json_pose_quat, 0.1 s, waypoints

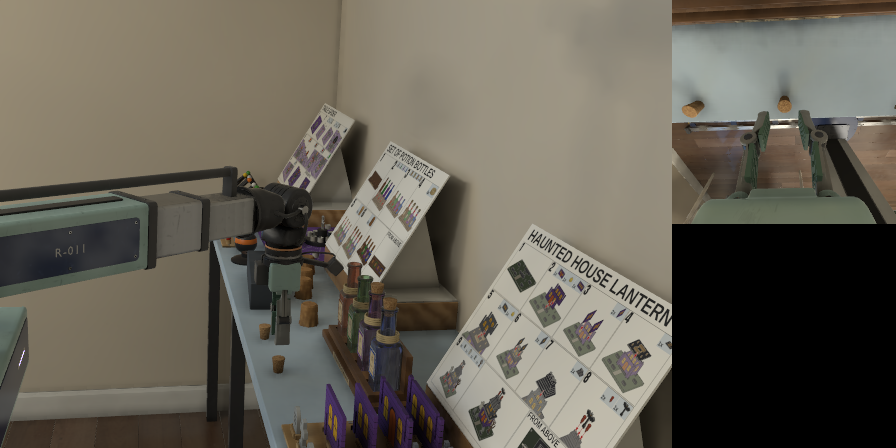R 547 381 876, 0 0 -100, 0 -100 0, 37. Base. Camera 315 -989 1429, 22 94 -25, 98 -21 5
{"arm": {"position": [0.547, 0.381, 0.876], "rotation": [0.001, 1.000, 0.000, 0.000], "gripper": 0.037}, "base": [0.000, 0.000, 0.000]}

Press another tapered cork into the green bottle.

{"arm": {"position": [0.547, 0.380, 0.857], "rotation": [0.000, 1.000, 0.000, 0.000]}}
